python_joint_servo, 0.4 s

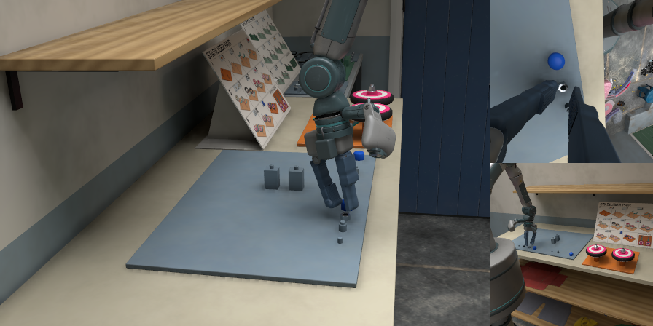R joints 10 54 106 19 32 -68, 503 -39 47, -15 20 -97, -62 74 25, 26. Torso joints 320. Base. Camera 818 1022 536, -10 -93 -34, -99 13 -5
arm.servo_j([0.174, 0.951, 1.852, 0.340, 0.550, -1.184])
arm.gripper.move(0.026)
torso.move(0.320)
base.move(0.000, 0.000, 0.000)

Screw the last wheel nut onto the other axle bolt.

arm.servo_j([0.176, 0.996, 1.831, 0.353, 0.527, -1.201])
